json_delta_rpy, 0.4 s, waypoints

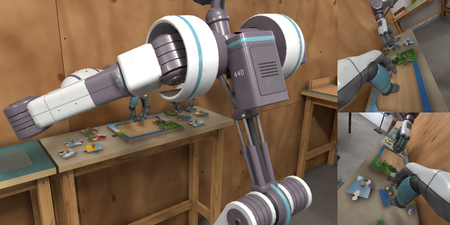R 616 -245 60, 0 4 -100, 17 98 4, 34, tips 21 31 154, 34 85 155, 9 85 154. L 580 45 83, 2 -4 -100, -33 94 -4, 34, tips 21 -31 154, 34 -85 154, 9 -85 154. Base. Camera -664 704 552, 79 -53 -31, -56 -83 -1

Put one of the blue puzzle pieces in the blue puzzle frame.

{"right": {"position": {"x": 0.1, "y": 0.1, "z": 0.3}, "rotation": {"roll": 0.2, "pitch": -0.1, "yaw": 0.0}, "thumb": {"thumb_x": -0.3, "thumb_y": -0.5, "thumb_z": -0.1}, "middle": {"middle_x": 0.0, "middle_y": 0.0, "middle_z": -0.1}}, "left": {"position": {"x": -32.3, "y": 146.2, "z": -0.4}, "rotation": {"roll": 0.2, "pitch": 0.5, "yaw": 3.2}, "thumb": {"thumb_x": 0.1, "thumb_y": -0.1, "thumb_z": 0.2}, "index": {"index_x": 0.3, "index_y": 0.2, "index_z": 0.1}, "middle": {"middle_x": 0.0, "middle_y": -0.1, "middle_z": -0.2}}, "base": {"forward": 0.0, "left": -0.2, "turn_left": 0.0}}
